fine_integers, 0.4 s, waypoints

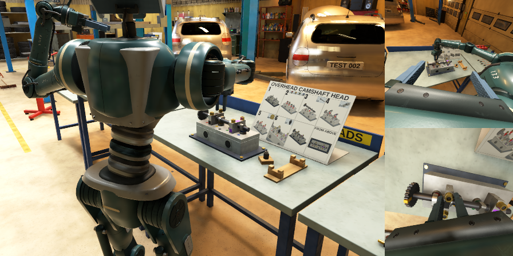R 607 -68 155, 0 0 -100, -2 -100 0, 25. L 239 270 531, 55 -77 -31, -81 -58 0, 110. Base. Camera -661 -530 554, 84 41 -35, 43 -90 -1
60695,-6755,15534,31377,-352,34,2517,23868,26997,53136,19419,-10010,14054,11000,0,0,0

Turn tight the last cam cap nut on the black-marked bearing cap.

60762,-6707,15629,28442,13324,-81,2517,23846,27027,53126,19417,-10011,14054,11000,-34,31,-6
